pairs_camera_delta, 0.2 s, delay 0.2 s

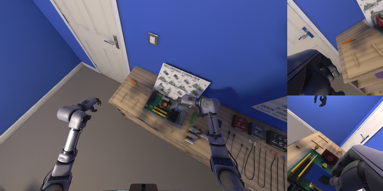R 289 71 764, -17 32 93, -85 -52 3, 0, tips 14 43 123, 21 53 125, 5 53 125, -12 43 56, -28 40 50. L -341 85 708, 0 41 91, -26 88 -40, 32, tips 15 -23 124, 23 -71 125, 5 -70 125, -11 -40 66, -27 -38 59. Base. Head 0 66. Camera 926, 0 -41 -91

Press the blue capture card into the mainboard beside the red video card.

R: position x=-92 y=-45 z=+24 rotation rx=+0.1 ry=+0.1 rz=+0.0 thumb thumb_x=+8 thumb_y=+37 thumb_z=-22 index index_x=-2 index_y=-23 index_z=-12 middle middle_x=+0 middle_y=-20 middle_z=-13 ring ring_x=+0 ring_y=+0 ring_z=+0 little little_x=+0 little_y=-1 little_z=+1 | L: position x=+0 y=+0 z=+0 rotation rx=+0.0 ry=+0.1 rz=+0.0 thumb thumb_x=+1 thumb_y=+0 thumb_z=+0 index index_x=+0 index_y=+0 index_z=+0 middle middle_x=+0 middle_y=-1 middle_z=+0 ring ring_x=+0 ring_y=+0 ring_z=+0 little little_x=+0 little_y=+0 little_z=+0 | base forward=+0 left=+0 turn_left=+0.0
